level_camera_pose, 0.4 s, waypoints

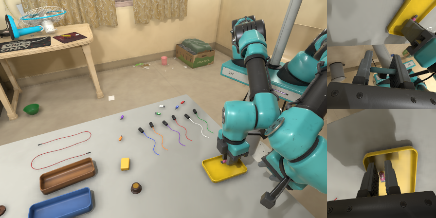R 220 549 445, 8 100 2, 32 -1 -95, 15. L 295 475 347, -2 82 57, -59 -47 66, 33. Camera 573, -1 60 80, 100 1 0
R555637361508600502532499405015 L574619337498582557441453566033

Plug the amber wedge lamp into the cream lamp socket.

R545627364513599495511494401015 L574619337498582557441453566000
